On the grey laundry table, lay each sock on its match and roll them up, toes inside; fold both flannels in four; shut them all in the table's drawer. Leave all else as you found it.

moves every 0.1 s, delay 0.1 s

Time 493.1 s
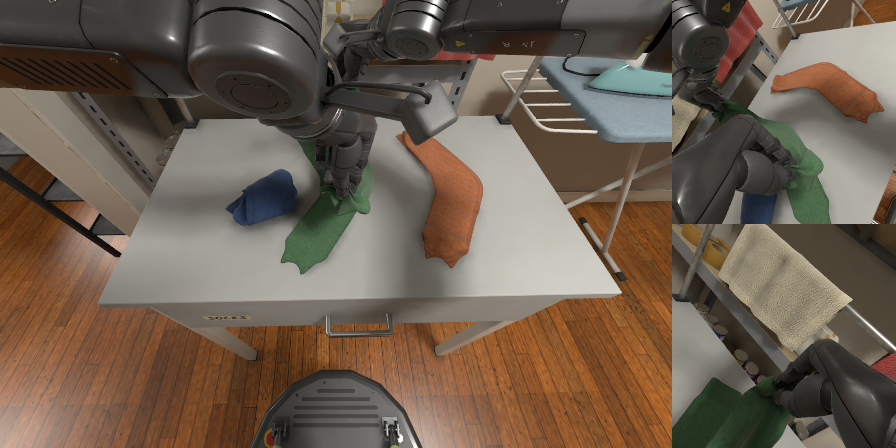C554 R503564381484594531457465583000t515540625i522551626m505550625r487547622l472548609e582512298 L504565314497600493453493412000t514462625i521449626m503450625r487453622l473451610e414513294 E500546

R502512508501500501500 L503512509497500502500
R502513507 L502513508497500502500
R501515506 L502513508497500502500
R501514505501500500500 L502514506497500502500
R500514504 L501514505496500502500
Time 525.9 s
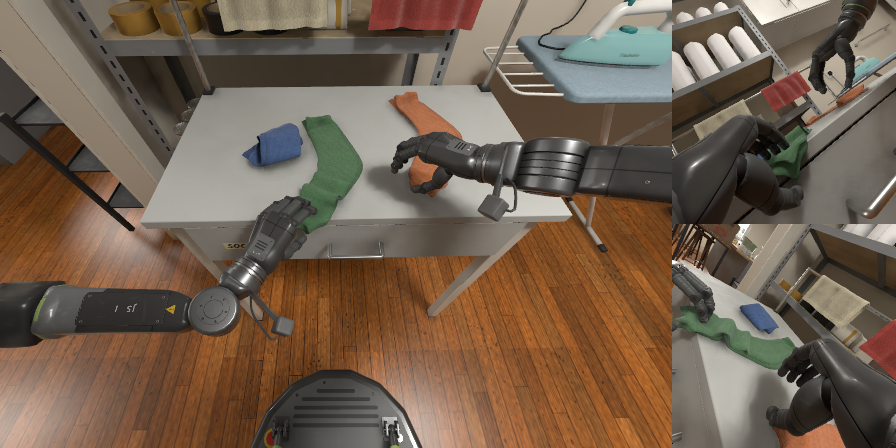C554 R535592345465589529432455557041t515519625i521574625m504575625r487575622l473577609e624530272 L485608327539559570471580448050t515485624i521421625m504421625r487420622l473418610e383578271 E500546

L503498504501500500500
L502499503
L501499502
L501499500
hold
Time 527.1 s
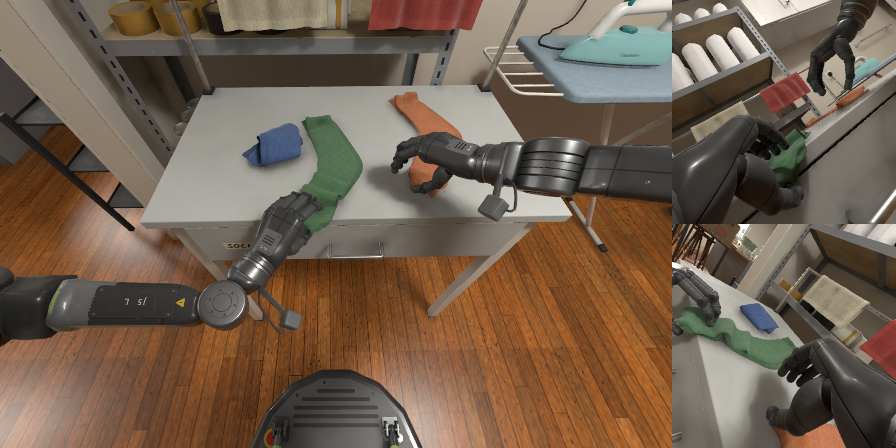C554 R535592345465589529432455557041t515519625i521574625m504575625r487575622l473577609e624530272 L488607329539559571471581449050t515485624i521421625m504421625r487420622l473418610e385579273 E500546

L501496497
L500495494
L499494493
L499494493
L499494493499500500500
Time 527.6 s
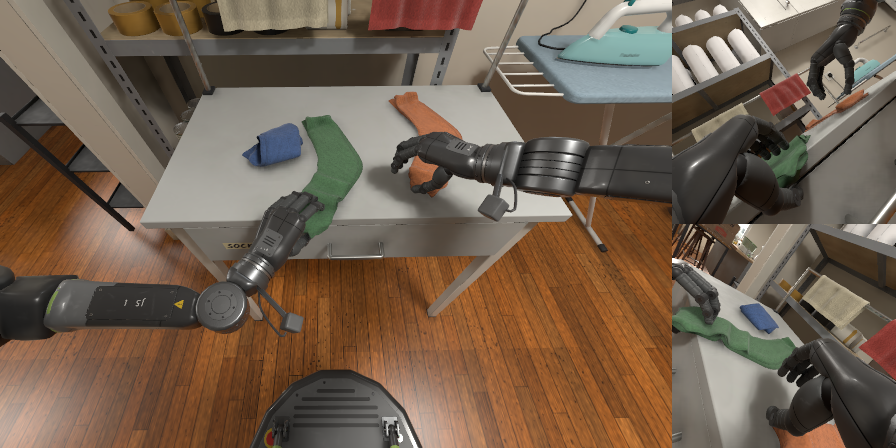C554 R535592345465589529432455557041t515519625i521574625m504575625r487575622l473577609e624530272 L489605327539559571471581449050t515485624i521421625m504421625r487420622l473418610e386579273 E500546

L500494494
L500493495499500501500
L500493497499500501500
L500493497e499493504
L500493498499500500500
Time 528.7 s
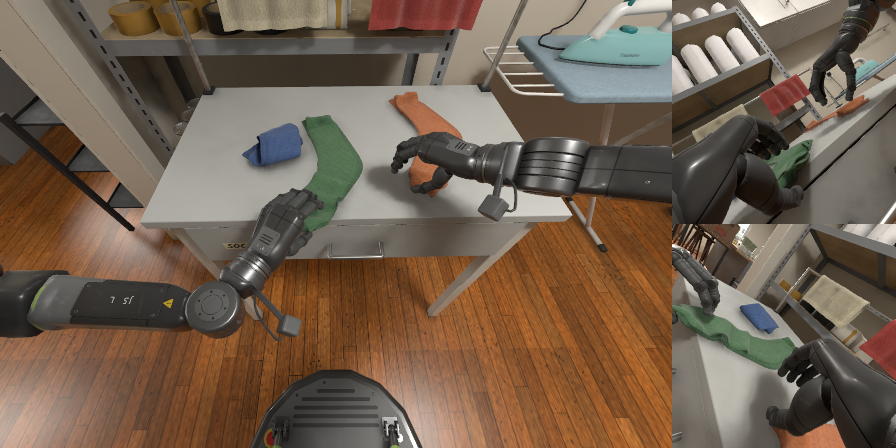C554 R535592345465589529432455557041t515519625i521574625m504575625r487575622l473577609e624530272 L489601325538561569470579447050t515485624i521421625m504421625r487420622l473418610e385576274 E500546

L502496503497500502500i500505500m500504500r500505500
L501496503497500502500t500496500i500505500m500504500r500506500l500503500
L501496504497500502500t500496500i500505500m500504500r500506500l500503500
L501496503497500501500i500505500m500504500r500506500l500503500
L501496503498500501500t500497500i500505500m500504500r500506500l500503500
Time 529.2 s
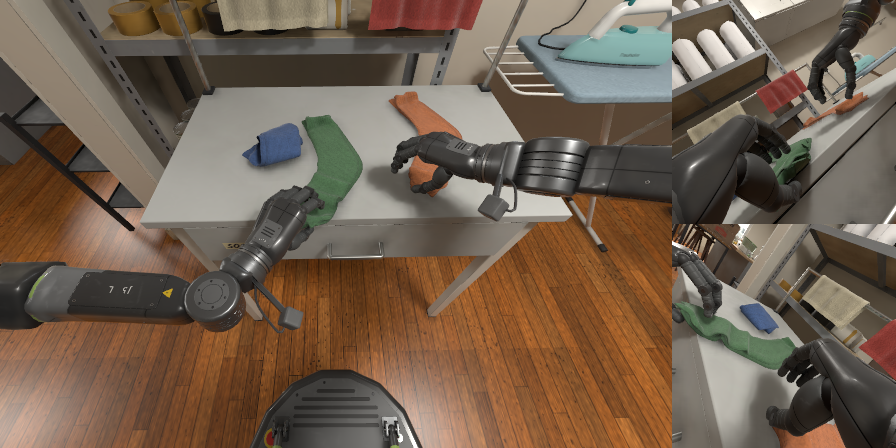C554 R535592345465589529432455557041t515519625i521574625m504575625r487575622l473577609e624530272 L489600326537565566468576443037t515480624i521428625m504427625r487428622l473422610e385574276 E500546

L500497502498500501500t500497500i500505500m500504500r500506500l500503500
L499499501498500502500t499496500i500505500m500504500r500506500l500503500
L499500499497500502500t499496500i500505500m500504500r500506499l500504500
L499500498497500502500t500496500i500505500m500504500r500506499l500504500
L499500498497500501500t500496500i500505500m500504500r500506500l500504500
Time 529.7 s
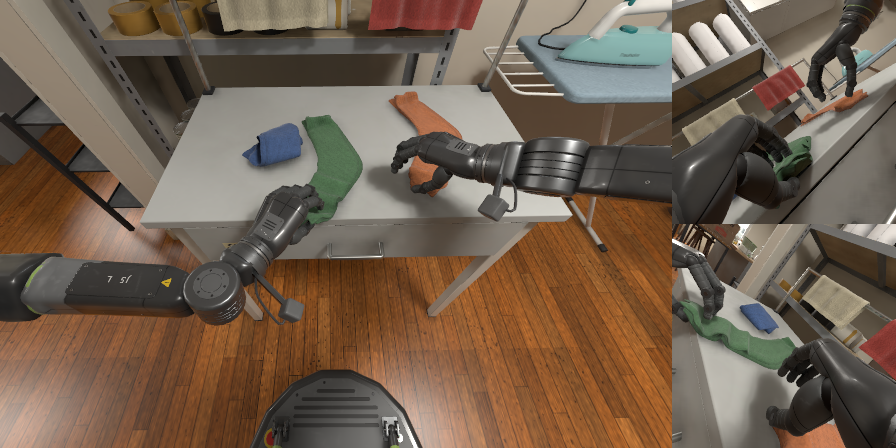C554 R535592345465589529432455557041t515519625i521574625m504575625r487575622l473577609e624530272 L489600327535569564466573440025t515474624i521436625m504433625r487438622l473427610e386571277 E500546

L499500498497500501500t500496500i500505500m500504500l500505500
L499500498498500501500t500496500i500505500m500504500r500505500l500505500
L499499498498500502500t500496500i500505500m500504500r500506500l500506500
L499500498497500502500t500496500i500506500m500504500r500505500l500506500
L499499499497500502500t500495500i500506500m500504500r500506500l500506500
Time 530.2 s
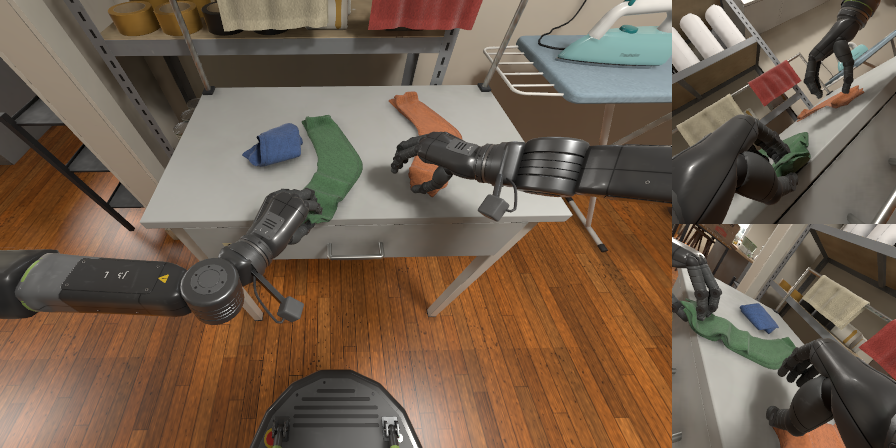C554 R535592345465589529432455557041t515519625i521574625m504575625r487575622l473577609e624530272 L489601327534572560465569437012t515469624i521444626m504439625r487446622l472435610e385570278 E500546

L500499499497500501500t500495500i500506499m500504500r500505500l500506500
L500498499498500501500t500495500i500506498m500505500l500506500
L500497500498500501500t500494499m500505500l500506500
L500498500t500492499m500505500l501506499
L500498499499500501500t500497499i499501500m500505500l501506499
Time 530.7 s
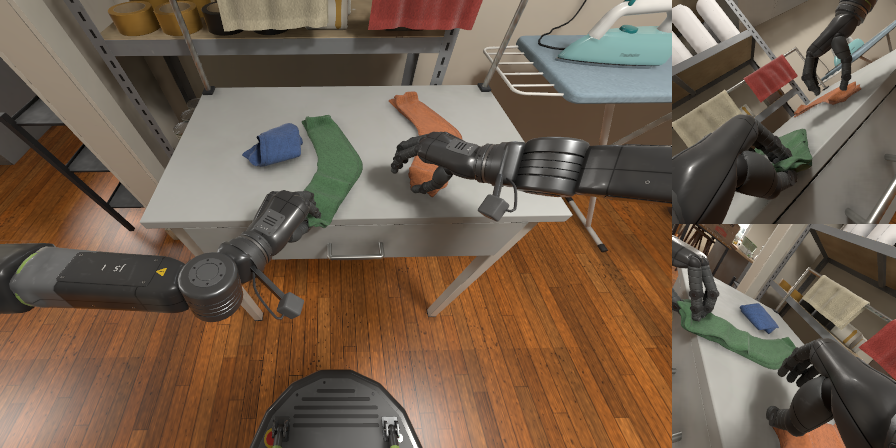C554 R535592345465589529432455557041t515519625i521574625m504575625r487575622l473577609e624530272 L489601327532576557463565434003t515465625i522449626m504446625r487453622l472445610e386568279 E500546

Lm500506499
L500499499t500494499i499503499m500501499l500502500
Lt501485496i499508497m500502498
Lt503473490i499514494m500505497
Lt505463482i498521491m501510495
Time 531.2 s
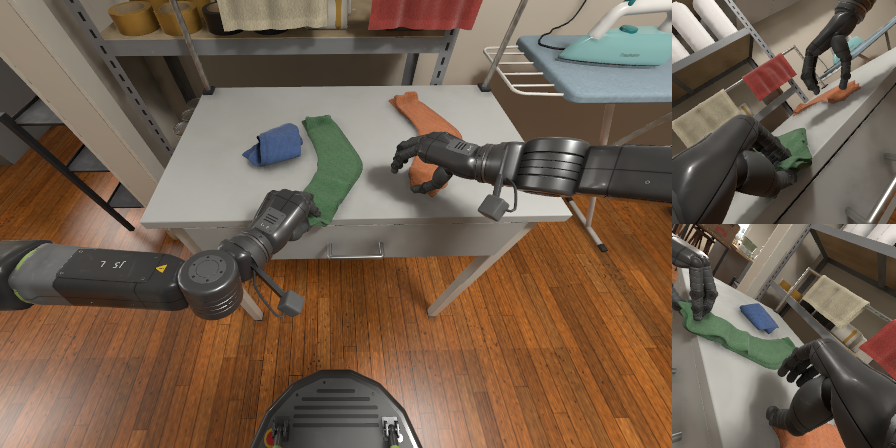C554 R535592345465589529432455557041t515519625i521574625m504575625r487575622l473577609e624530272 L489600327531577556463564433001t515464625i521448626m504448626r487453622l472451609e386567279 E500546

Lt505462481i497522490
hold
hold
Lm499511494
hold
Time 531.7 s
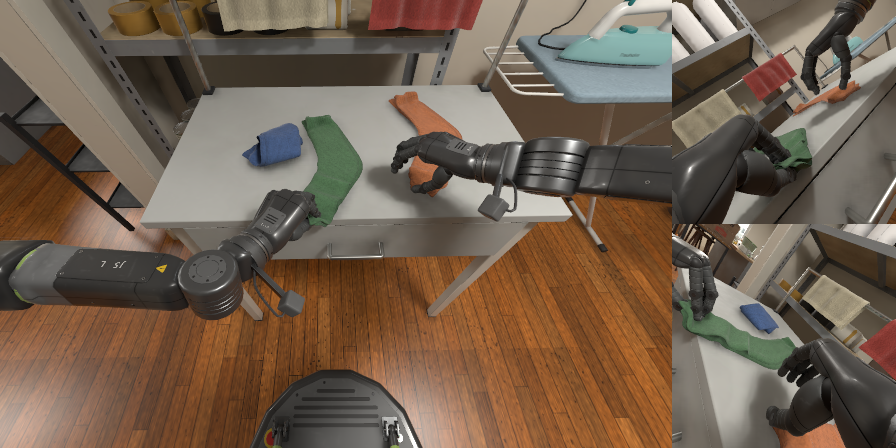C554 R535592345465589529432455557041t515519625i521574625m504575625r487575622l473577609e624530272 L489600327531577556463564433000t515463625i521448626m505448626r487453622l472451609e386568279 E500546

L500498499499500500500
L500496500497500501500t505462481
L500494500495500503500
L500493501493500504500t505461480i498523489m503511495
L501492500492499505500
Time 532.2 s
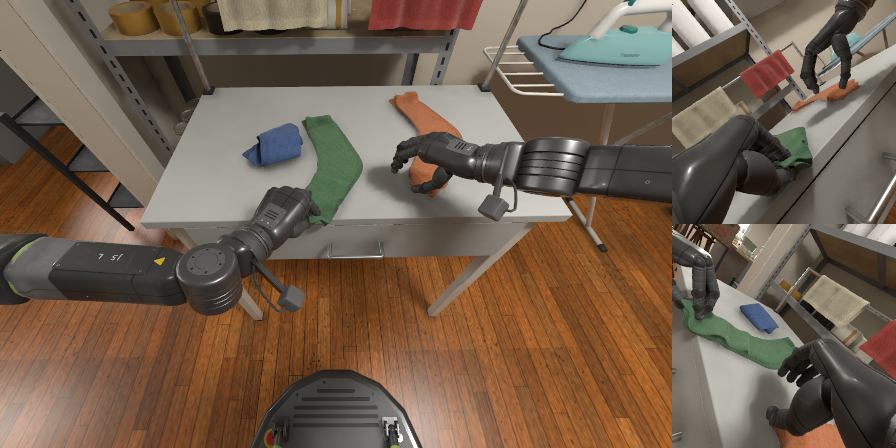C554 R535592345465589529432455557041t515519625i521574625m504575625r487575622l473577609e624530272 L489599327529580553461560430000t514463625i521447626m502449625r487453622l472451609e386566280 E500546

L501491500491499505500e506477512
L501491500491500505500
L500491502490500506500
L501491502489499506500
L501491502488499506500
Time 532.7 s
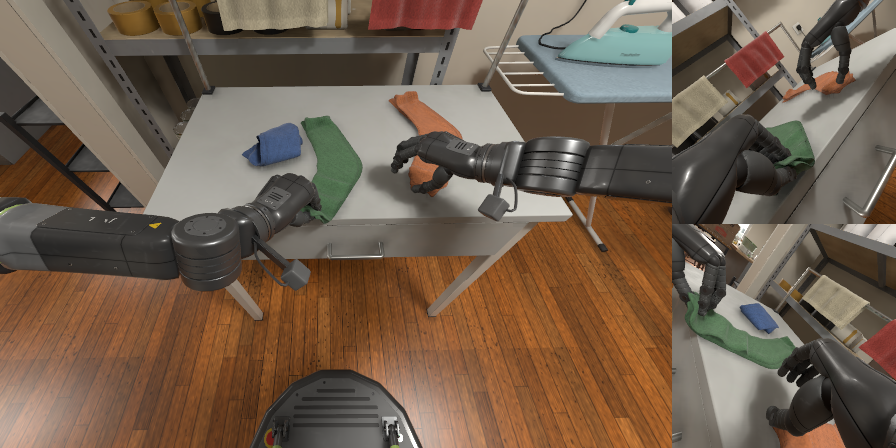C554 R535592345465589529432455557041t515519625i521574625m504575625r487575622l473577609e624530272 L489596327522589540457545422000t515462625i521447626m502450626r487453622l472451609e388556285 E500546

L501492502488499507500i497524489
L501492503488500507500
L502492503487500507500
L503492504487500507500
L503492506487499507500
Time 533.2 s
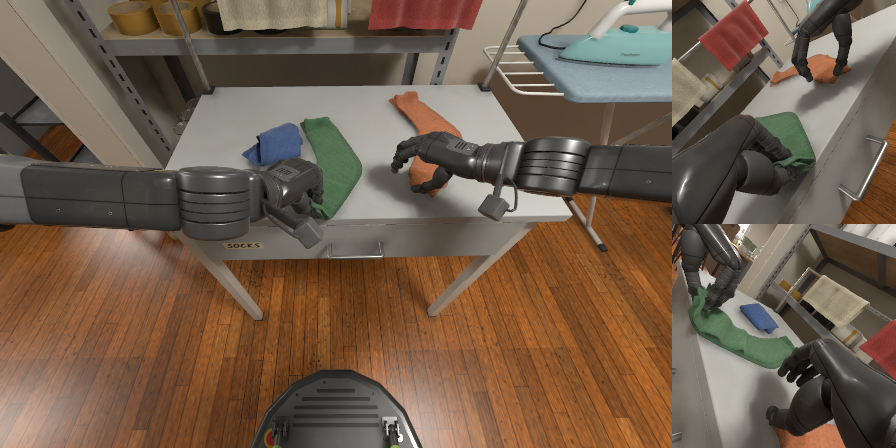C554 R535592345465589529432455557041t515519625i521574625m504575625r487575622l473577609e624530272 L489593328511597520454523414000t516462625i522447626m502450625r487453622l472451609e393545289 E500546

L504492508487499507500e518477510
L504492510486499507500
L505493511486500508500
L505494511486500508500m503510495
L505495511487499507500
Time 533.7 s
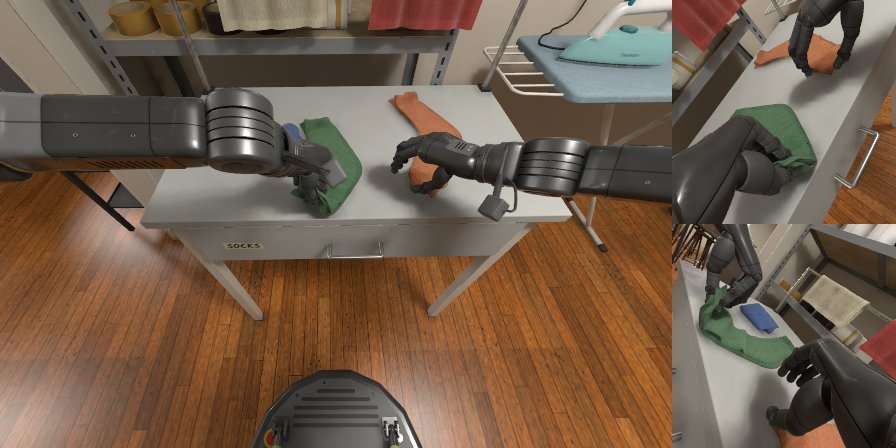C554 R535592345465589529432455557041t515519625i521574625m504575625r487575622l473577609e624530272 L491590332499600498454498411000t516462625i522447626m502450625r487453622l472451609e401535294 E500546

L505496511487499507500
L505498511487499507500
L505500511487500507500
L504501512488499506500
L504502512488499506500
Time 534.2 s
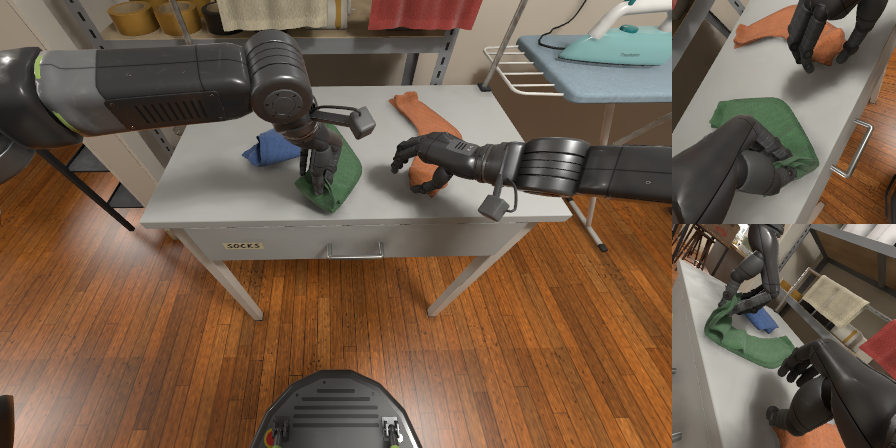C554 R535592345465589529432455557041t515519625i521574625m504575625r487575622l473577609e624530272 L493590337487596476456473414000t516462625i522447626m503450626r487453622l472451609e412532300 E500546

L505503512489499506500
L505504511489500506500
L505505510490500505500
L504506510491499505500m502510494
L504507510491499504500
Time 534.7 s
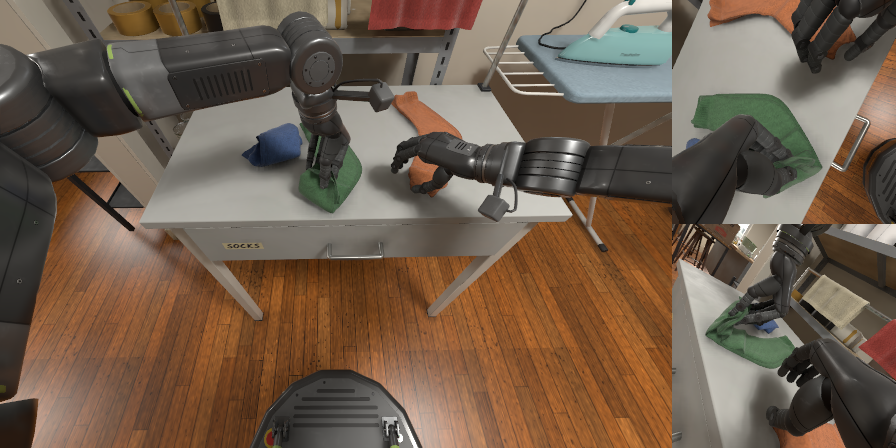C554 R535592345465589529432455557041t515519625i521574625m504575625r487575622l473577609e624530272 L495592342479588458461453421000t516462625i522447626m503450626r487453622l472451609e425534304 E500546

L503508510492500504500
L503511509493500504500t503461480
L502511507495500503500
L501507503497500502500
hold
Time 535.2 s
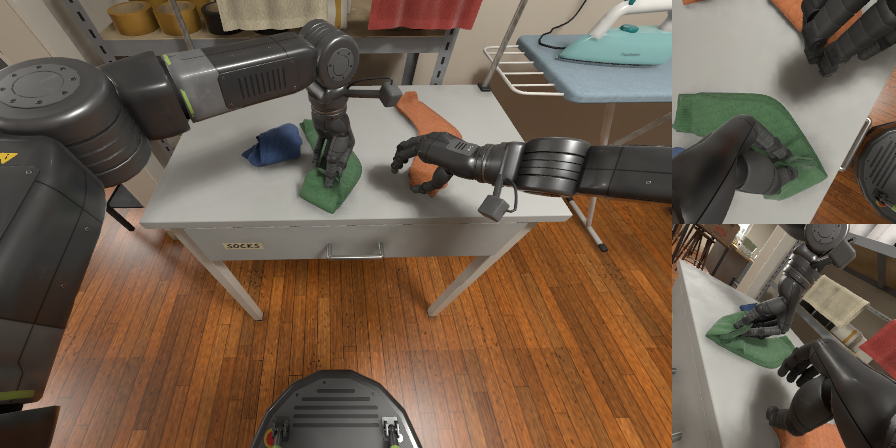C554 R535592345465589529432455557041t515519625i521574625m504575625r487575622l473577609e623530272 L497596346475581448464442427000t517462625i523447626m508450626r487453622l472451609e436538307 E500546

L499499499500500500500
hold
hold
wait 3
L501501499t502465483i496521491m497509495r500499500l500499501
L502503500501500500500t500482492i498507497m497499498r500492500l497491501
